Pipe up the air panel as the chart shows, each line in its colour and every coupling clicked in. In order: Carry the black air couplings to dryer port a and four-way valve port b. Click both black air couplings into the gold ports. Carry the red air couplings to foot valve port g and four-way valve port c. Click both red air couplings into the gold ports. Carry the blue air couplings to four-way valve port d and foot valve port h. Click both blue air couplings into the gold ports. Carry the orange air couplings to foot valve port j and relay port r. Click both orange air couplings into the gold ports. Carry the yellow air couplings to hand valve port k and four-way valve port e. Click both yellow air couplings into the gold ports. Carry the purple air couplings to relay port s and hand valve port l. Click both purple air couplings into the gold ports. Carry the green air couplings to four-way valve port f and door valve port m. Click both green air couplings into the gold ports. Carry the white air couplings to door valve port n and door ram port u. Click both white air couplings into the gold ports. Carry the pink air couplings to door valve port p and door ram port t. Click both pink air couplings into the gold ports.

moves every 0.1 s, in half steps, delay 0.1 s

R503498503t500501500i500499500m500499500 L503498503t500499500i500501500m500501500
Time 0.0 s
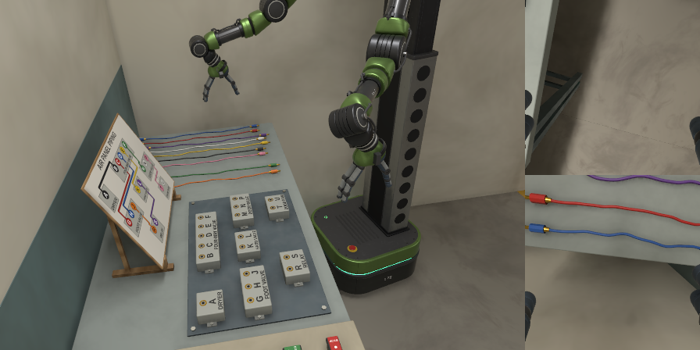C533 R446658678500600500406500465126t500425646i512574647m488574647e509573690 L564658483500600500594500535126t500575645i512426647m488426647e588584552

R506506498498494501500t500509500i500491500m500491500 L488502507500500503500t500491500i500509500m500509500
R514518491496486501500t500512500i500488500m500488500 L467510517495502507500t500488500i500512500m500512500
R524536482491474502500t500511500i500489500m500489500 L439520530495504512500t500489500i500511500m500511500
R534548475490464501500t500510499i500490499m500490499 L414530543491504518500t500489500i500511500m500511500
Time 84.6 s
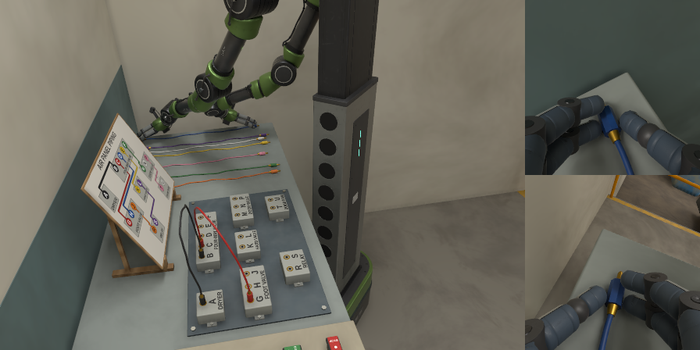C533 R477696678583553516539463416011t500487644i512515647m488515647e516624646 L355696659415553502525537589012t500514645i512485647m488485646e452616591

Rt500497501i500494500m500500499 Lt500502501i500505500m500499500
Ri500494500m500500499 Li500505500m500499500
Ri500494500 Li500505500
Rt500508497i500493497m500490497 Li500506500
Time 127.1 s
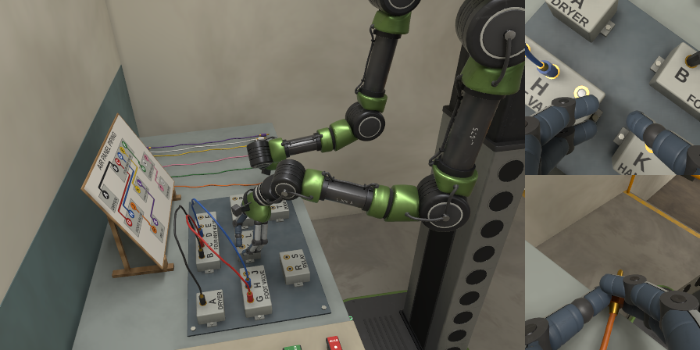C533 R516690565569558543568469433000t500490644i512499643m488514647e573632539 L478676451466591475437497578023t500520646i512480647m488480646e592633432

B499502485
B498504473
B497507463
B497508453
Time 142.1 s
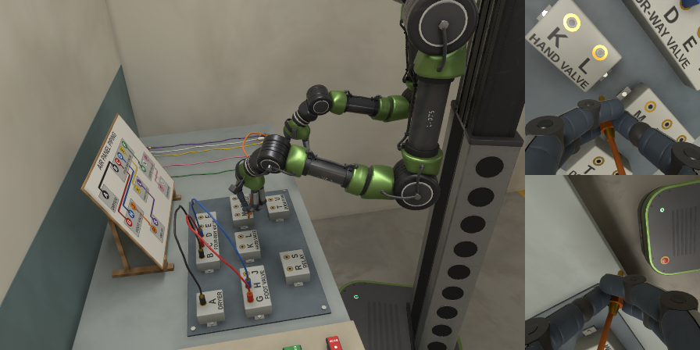C533 R518675554498600495597501474000t500490644i512499643m488514647e621631565 L480670484486599510422483561000t500508645i512500643m488485647e585633453

B522470579
B521472575
B520474570
B518476564
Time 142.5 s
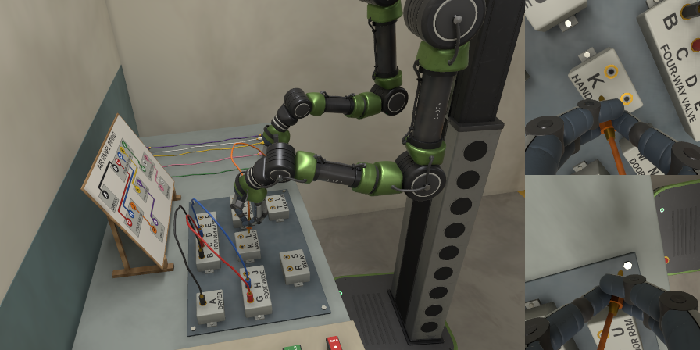C533 R502675545499600494600501497000t500490644i512499643m488514647e599631580 L480670468485599506410483541000t500508645i512500643m488485647e590633462

B515479557
B513482550
B511485541
B508488532
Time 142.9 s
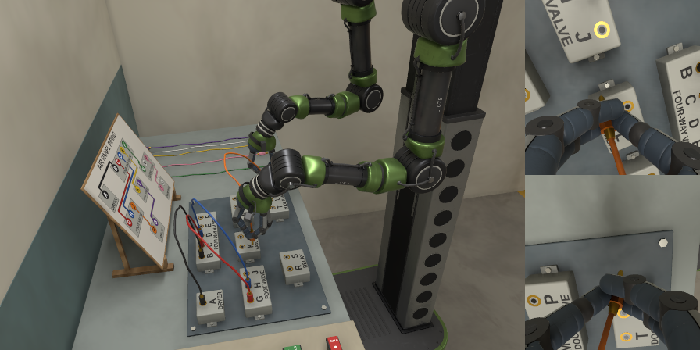C533 R491675536500600494599500514000t500490644i512499643m488514647e581631586 L483670456484599504405483525000t500508645i512500643m488485647e592633469

B505491522
B503495513
hold
hold
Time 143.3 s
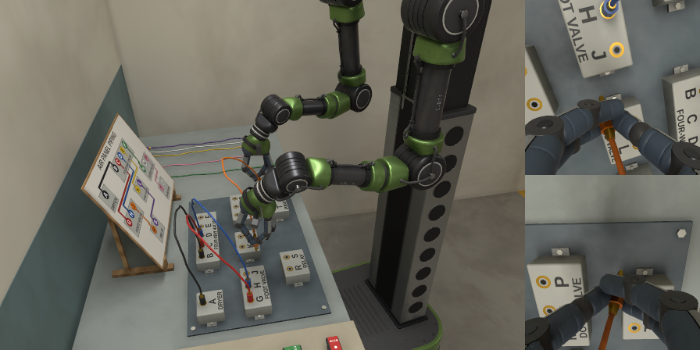C533 R487675531501600494598501521000t500490644i512499643m488514647e573631588 L485670452483599503403483518000t500508645i512500643m488485647e593633472

hold
R498496473493498501500 L519494492507494502500
R491494445487494503500 L535488486514488501500
R484490409478490505500 L556486479523482502500
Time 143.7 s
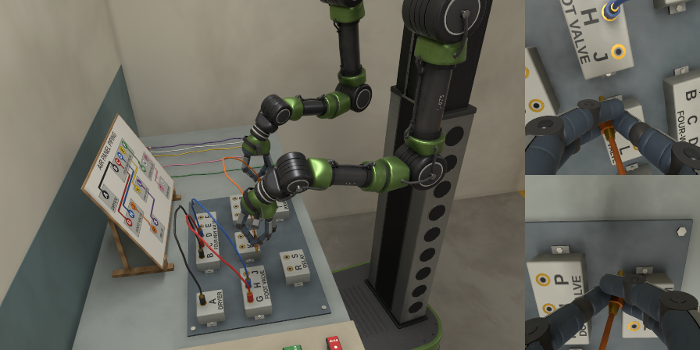C533 R487674530501600494598501522000t500490644i512499643m488514647e573631588 L485670451483599503403483518000t500508645i512500643m488485647e593633472

R481490383473486505500 L565486475528480503500
R479490366470486504500 L566490473531478503500
R479490356468484506500t500510496i500498499m500485494 L562496474529480504500
R480494355471484506500t500512495i500496498m500483493 L553502476529480504500
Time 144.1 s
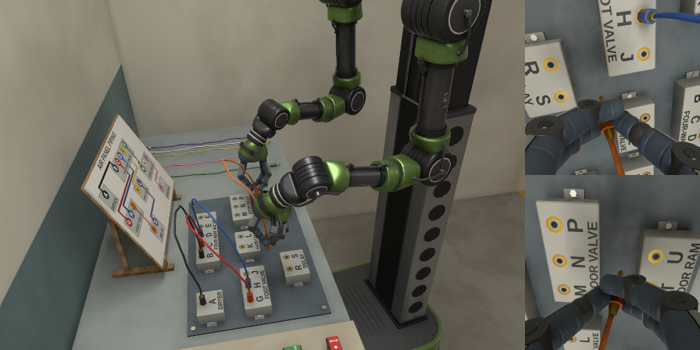C533 R484673514499598481596506527000t500490644i512499643m488514647e567632585 L494668448481597515402480505000t500508645i512500643m488485647e599633475

R480496355471484506500t500515493i500494497m500481492 L546508480527482504500
R483500355473486505500t500517491i500492495m500479490 L539512481524484504500t500493497m500518492
R483502355474486503500t500519490i500491495m500476489 L536516483522484505500
R486504355476486502500t500521488i500489493m500474487 L531518484521486503500
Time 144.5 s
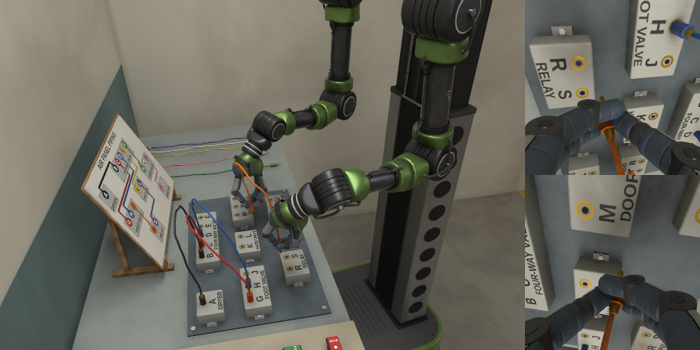C533 R481673490499594466593514534000t500491644i512497643m488514647e557633577 L502669444477593527403478492000t500508645i512500643m488485647e602632480

R489506356478486502500i500490494 L527520485519486505500
R490508354478486502500t500520489 L522522489519486505500
R493510357481486503500 L519522492518486506500
R496510373483488501500 L516520494515488506500
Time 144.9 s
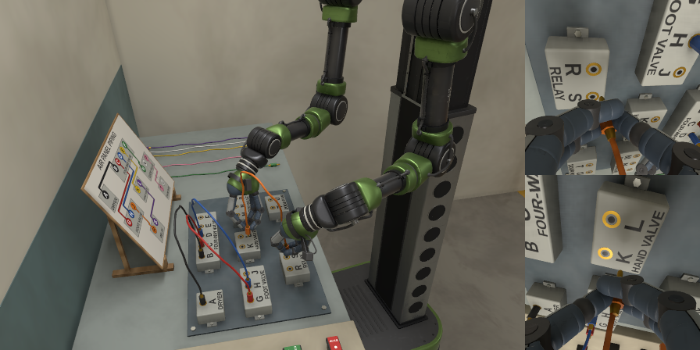C533 R478674466501589455590519539000t500492643i512496642m488514647e548632565 L506672442472589536404477481000t500509645i512500643m488485647e603631483

R500510393486490502500 L513516497511492504500
R501506423490492501500 L510514499507494502500
R500504450
R501500473t500517491i500492496m500476488 L504504502503498500500
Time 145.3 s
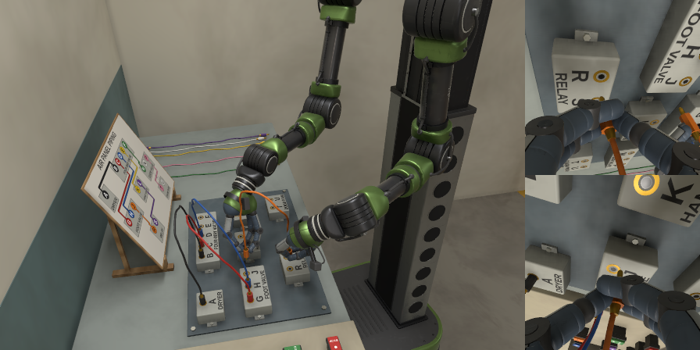C533 R478675449503586449588522543000t500492643i512496642m488514647e541629555 L508675441468586540406477475000t500509645i512500643m488485647e603631485

R501500489498498501500t500512495i500497498m500480491
Rt500506498i500501501m500485494
hold
hold
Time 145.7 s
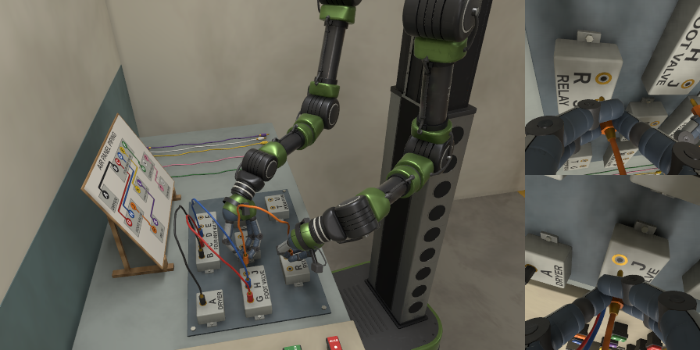C533 R478676444504585447587523544000t500491644i512497642m488514647e540628552 L508676441467585542406477473000t500509645i512500643m488485647e603631485

hold
hold
R500502497499504498500 L499500496495510507500
R498504491497506497500 L498504491492518512500
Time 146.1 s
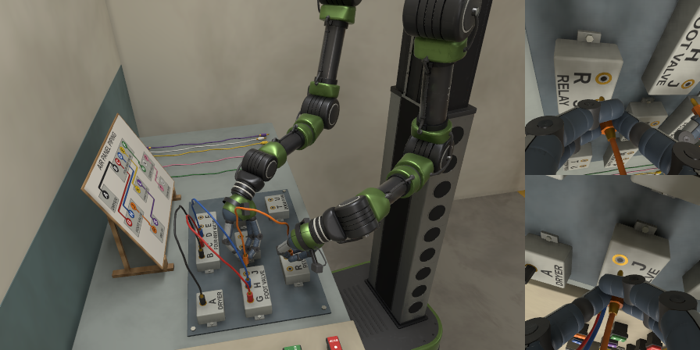C533 R478676444504585447587523544000t500490644i512498643m488514647e540628552 L508676441467585542406477473000t500509645i512500643m488485647e603631485

R498508491497506497500 L497508490493518511500
R499510496 L498510494496512508500
R500514500499502498500 L499514498
R501514502 L501516502
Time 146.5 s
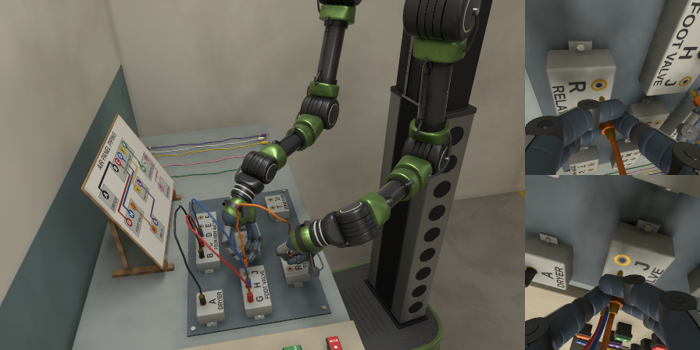C533 R477677443504584447588522541000t500490644i512498643m488514647e540628551 L508677440466584542406472482000t500509645i512500643m488485647e601632483

R501516502 L503516503
R501514502 L503514503
R501514502 L501512502
R501512502 L501512502
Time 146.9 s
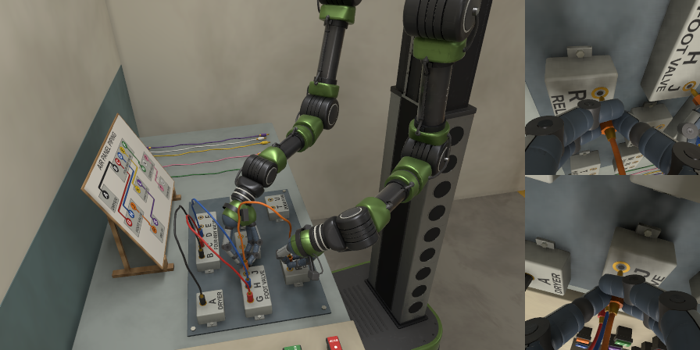C533 R477680442504584446588522541000t500490644i512498643m488514647e539628551 L508680440466584542406471483000t500509645i512500643m488485647e601632483

R501512502 L500512503
R501510502 L500512503
R501508504 L503510500
R501510507t500509496i500498499m500484494 L504510499t500491496i500502499m500518492
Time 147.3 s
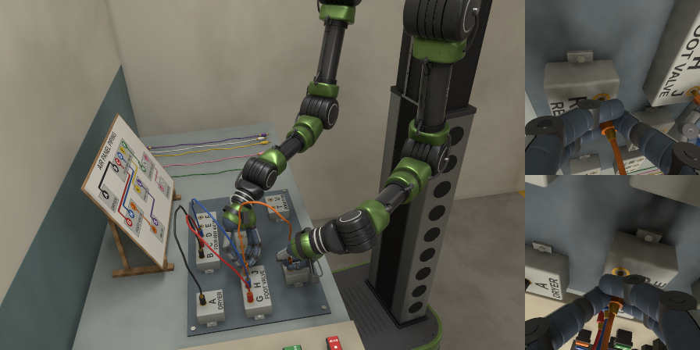C533 R477682442504584446588522541000t500490644i512498643m488514647e539628550 L507682439466584542406471483000t500509645i512500643m488485647e601632483

R502510506t500512495i500496498m500482493 L502508499t500488495i500504498m500519492
R504512502t500514493i500494497m500480491 L498508501t500485493i500506497m500521491
R503510497t500517491i500493495m500479490 L497508505t500482491i500507496m500523489
R502510496t500519490i500491495m500477489 L498508510t500480490i500509495m500525488
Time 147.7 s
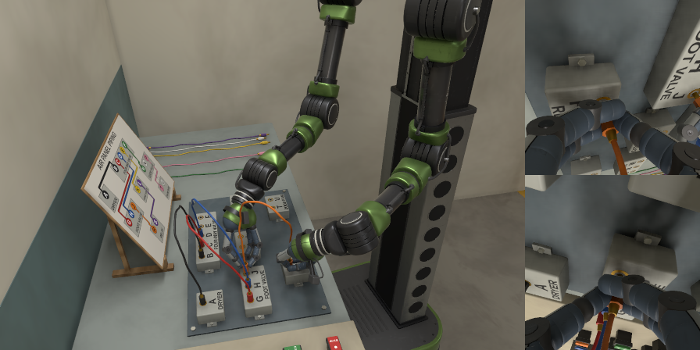C533 R477682443504584446588523541000t500490644i512497643m488513647e539628551 L508683439466584542406470483000t500509645i512502643m488486646e600632483

R499510498t500521489i500490494m500475488 L501508507t500478488i500510494m500526487
R497510503t500520489 L504506505
R498508504 L504506502
R502508506 L503506500t500479489m500527487
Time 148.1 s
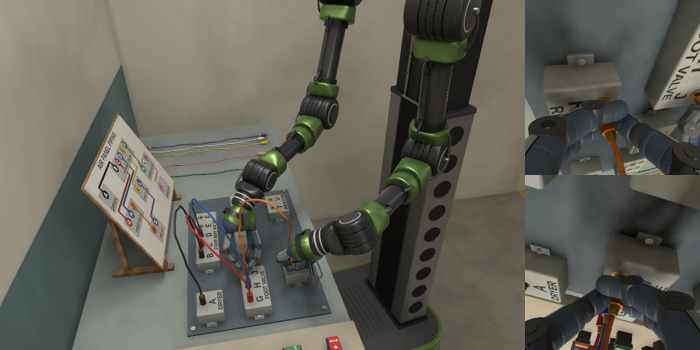C533 R477683442504584446588522541000t500491644i512496642m488514647e539628550 L507683440466584542406471483000t500508644i512503642m488486646e601632483

hold
hold
hold
R501506502
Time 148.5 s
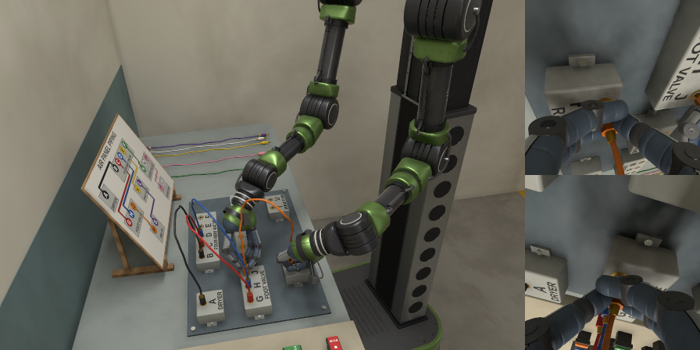C533 R477683442504584446588522541000t500491643i512496642m488514647e539628550 L508683440466584542406470483000t500508644i512504642m488486646e600632483

hold
hold
hold
hold
